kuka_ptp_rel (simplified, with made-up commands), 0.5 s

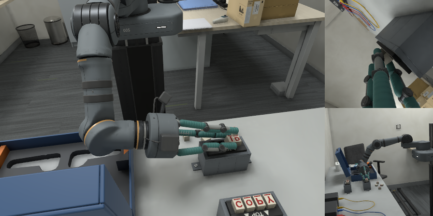R joints 18 -13 87 60 48 100 -88, 648 203 95, -1 98 -21, 1 -21 -98, 26. Torso joints 776. Camera 1015 14 490, -79 7 -61, 13 99 -5

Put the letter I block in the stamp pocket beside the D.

PTP_REL {A1 0.50, A2 -0.60, A3 -0.56, A4 2.21, A5 1.07, A6 -0.68, A7 -3.36}
GRIP(20.8)
